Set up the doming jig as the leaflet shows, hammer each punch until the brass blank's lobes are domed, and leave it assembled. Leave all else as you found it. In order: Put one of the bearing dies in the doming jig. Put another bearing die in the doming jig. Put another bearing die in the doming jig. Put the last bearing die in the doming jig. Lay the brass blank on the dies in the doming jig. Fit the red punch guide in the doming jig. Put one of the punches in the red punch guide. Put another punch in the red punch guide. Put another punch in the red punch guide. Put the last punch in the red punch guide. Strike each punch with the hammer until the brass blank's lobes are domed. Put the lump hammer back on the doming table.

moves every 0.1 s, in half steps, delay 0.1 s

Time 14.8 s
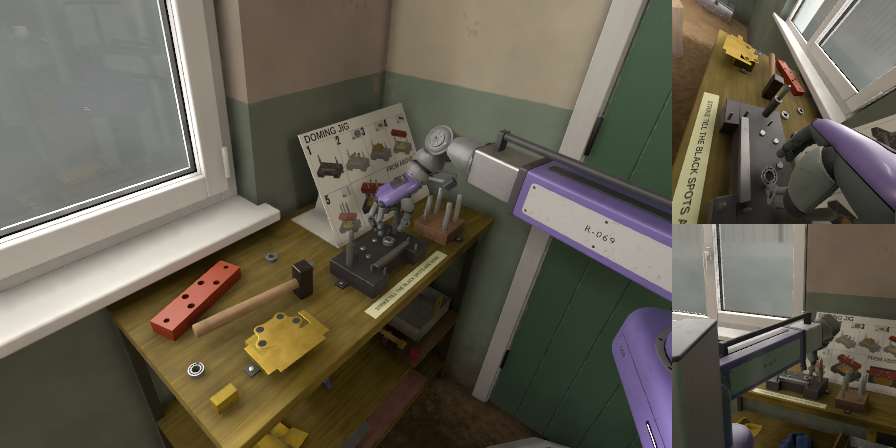C534 R537629447502600501401502485039t515522622i523573623m506578623r492531577l482531569e577577433

R477404475504530498500
R452434453504530498500
R433468435504530498500
R423498426504526498500
R421514425504524500500
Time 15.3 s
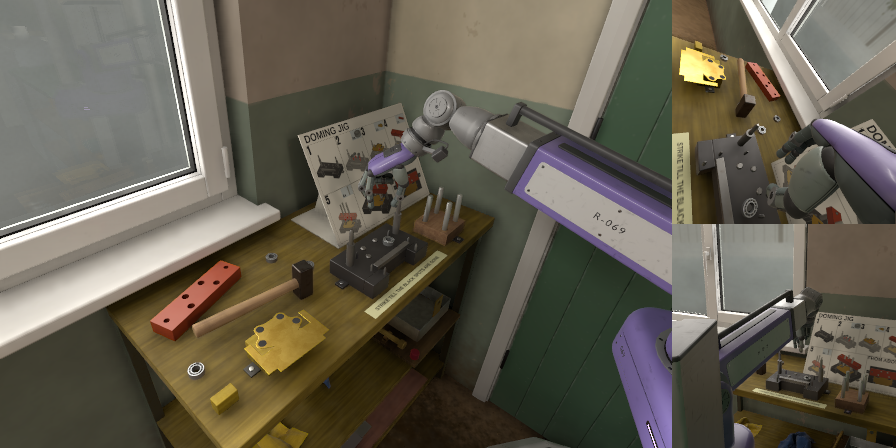C534 R525611436505600503401504512037t515522622i523573623m506573623r492531578l482532570e566566415

R423522426503522501500
R422522424503522501500
R422522424503522501500
R421522425503524501500
R424522428502524499500
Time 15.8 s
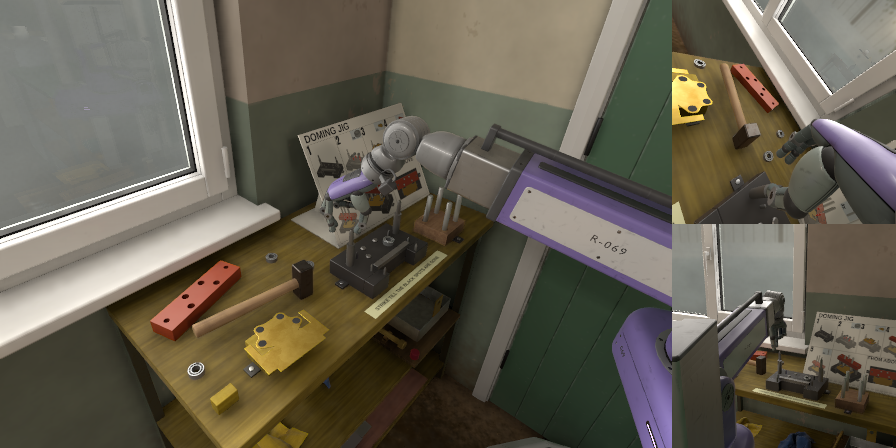C534 R504617416506600505406504533037t515522622i523573623m506573623r492531578l482532570e548571393

R424522428502522499500
R423522426503522501500
R423522426504522500500
R424522428504522500500
R423522426502522499500
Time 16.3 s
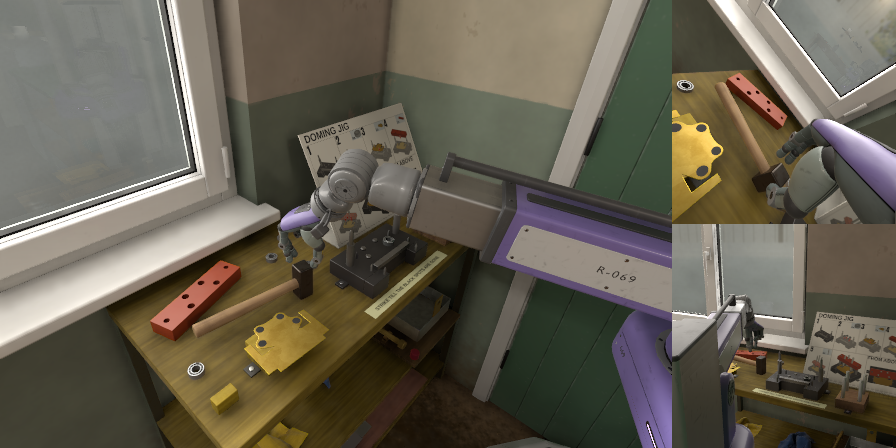C534 R483624397509599507415504552037t515522622i523573623m506573623r492531578l482532570e526576373

R423520426502522499500
R424520428503522501500
R424522428503524501500
R424522428502522499500
R421522427502520499500
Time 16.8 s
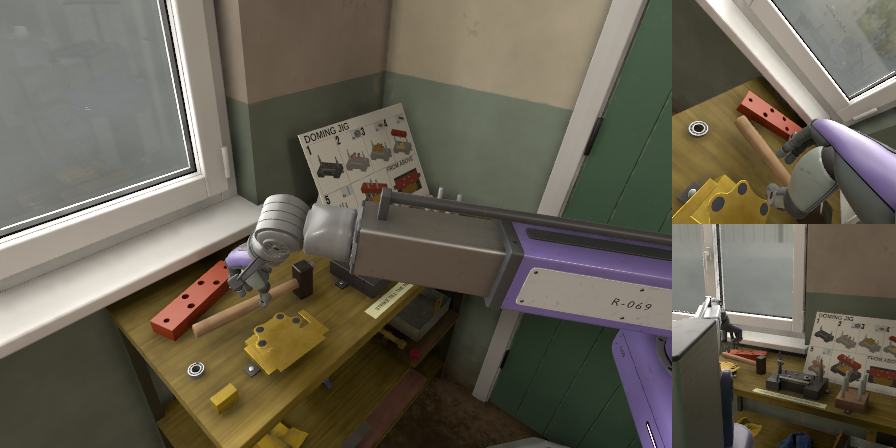C534 R463630377511599507428503569037t515522622i523573623m506573623r492531578l482532570e502581353

R424526428503520501500
R431534434503522501500
R442542444502522499500
R461542464502520499500
R482534484500514500500
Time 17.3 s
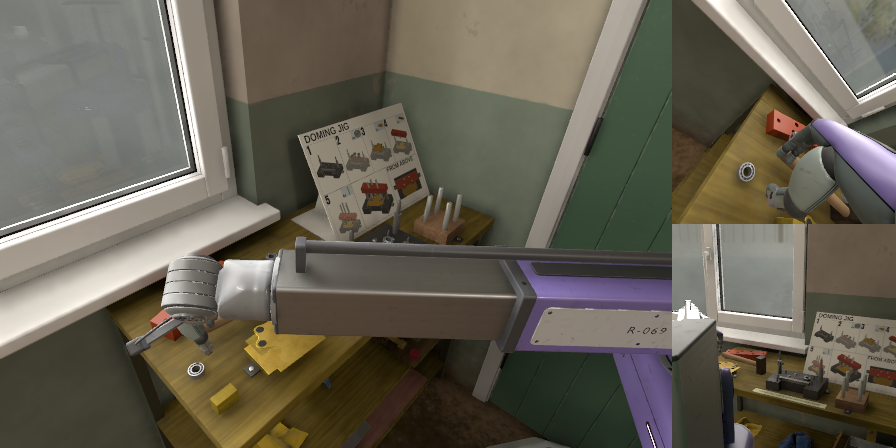C534 R444640360514599507442502582037t515522622i523573623m506573623r492531578l482532570e480590335

R498518496500508500500
hold
hold
hold
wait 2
R503498503
